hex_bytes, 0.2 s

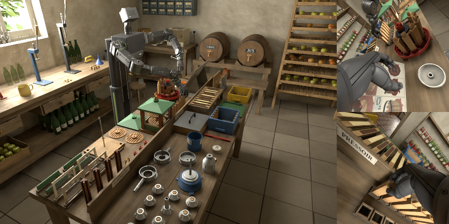R 117 785 1725, 0 100 0, 89 0 -45, 11, tips 13 27 104, 20 50 105, 5 50 105, -8 34 51, -17 33 46. L 91 728 2155, 0 100 0, -3 0 100, 47, tips 12 -9 105, 20 -68 105, 5 -69 106, -8 -34 56, -18 -33 50. Base. Camera 907, -1 47 88, 100 2 0

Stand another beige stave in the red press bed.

8007FF7FA800800800FFF8008008008008008008008008008017FE7E77F88037E580080080080080080069D800800800800800800800800800800800800800800800800800800
